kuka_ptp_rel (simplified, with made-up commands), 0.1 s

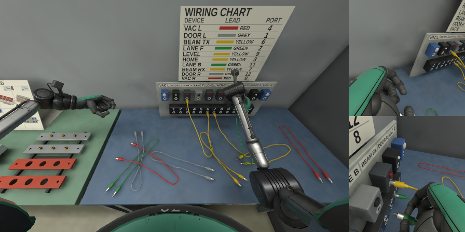R joints 28 13 -10 92 -22 -97 106, 576 -331 169, 50 3 -86, -9 -99 -9, 2, tips 18 33 108, 18 55 110, 7 45 62, -10 44 55, -22 42 50. L joints 25 65 -24 86 117 -61 -2, 482 290 217, -22 -73 -65, -97 24 5, 11, tips 17 -28 106, 17 -66 108, 6 -43 74, -10 -40 66, -22 -39 60. Torso joints 385. Base. Head 0 45. Camera 89 0 595, 70 0 -72, 0 -100 0

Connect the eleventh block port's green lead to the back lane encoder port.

R: PTP_REL {A1 0.65, A2 0.18, A3 -0.13, A4 -0.94, A5 0.45, A6 0.96, A7 -0.99}
R: GRIP(0.0)
L: PTP_REL {A1 -0.05, A2 0.04, A3 0.03, A4 0.03, A5 0.03, A6 0.02, A7 -0.02}
L: GRIP(11.4)
